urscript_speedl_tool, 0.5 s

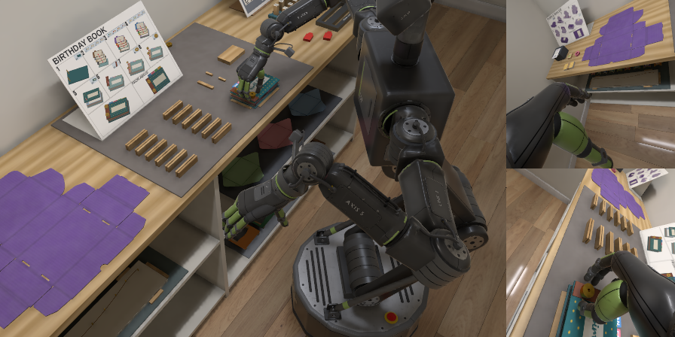R -21 1134 1426, 0 100 1, -73 0 -68, 33, tips 15 23 124, 24 71 125, 6 71 126, -10 42 60, -22 39 54. L -8 891 680, 0 100 0, 100 0 4, 96, tips 15 12 123, 21 -106 124, 4 -106 125, -13 -107 122, -28 -104 102. Base. Camera 1990, -1 73 69, 100 2 0

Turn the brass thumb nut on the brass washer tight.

speedl(in_tool([-0.001, 0.000, 0.000, 0.00, 0.00, -1.25]), a=5) # right
rq_move(168) # right
set_thumb([0.000, 0.000, 0.000]) # right
set_index([0.000, 0.000, 0.000]) # right
set_middle([0.000, 0.000, 0.000]) # right
set_ring([0.000, 0.001, 0.003]) # right
set_little([0.000, -0.001, 0.004]) # right
speedl(in_tool([0.000, 0.000, 0.000, 0.00, 0.00, 0.00]), a=5) # left
rq_move(0) # left
set_thumb([0.000, 0.000, 0.000]) # left
set_index([0.000, 0.000, 0.000]) # left
set_middle([0.000, 0.000, 0.000]) # left
set_ring([0.000, 0.000, 0.000]) # left
set_little([0.000, 0.000, 0.000]) # left
set_base([0.000, 0.000, 0.000])
